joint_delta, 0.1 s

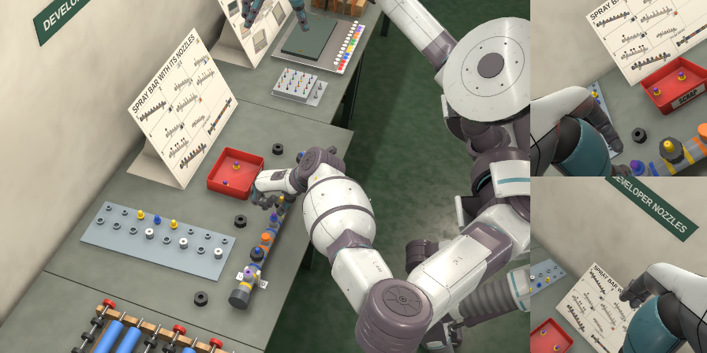R joints 147 47 -63 105 83 -107 54, 682 -194 501, 0 0 -100, 100 0 0, 119, tips 21 -14 152, 30 130 154, 6 130 155. L joints 148 53 -108 132 63 -66 73, 647 105 136, 1 -1 -100, -97 24 -1, 9, tips 21 -36 153, 24 -78 155, 9 -54 93. Torso joints 270. Base. Camera 605 1161 1398, 4 -68 -73, -99 -10 4

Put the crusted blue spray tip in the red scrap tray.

R500500500499500500499500t500500500i500500500 L504501496504504500497501t500500500i500499500m499500500 B500500500
